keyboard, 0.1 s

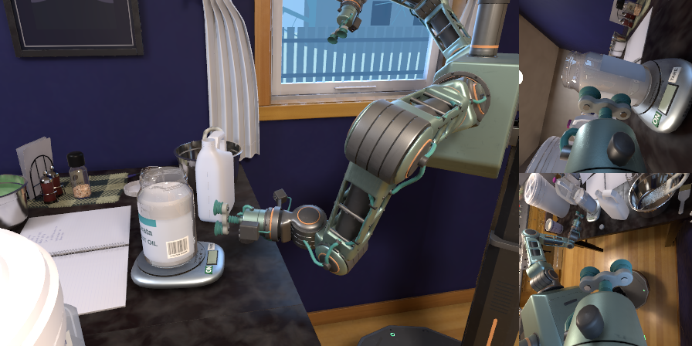R 236 42 1221, -41 72 -56, -41 40 82, 40. L -90 375 690, -98 0 20, 0 100 0, 40. Camera 510, 0 37 93, 100 0 0

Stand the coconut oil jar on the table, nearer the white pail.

L> a7 x40
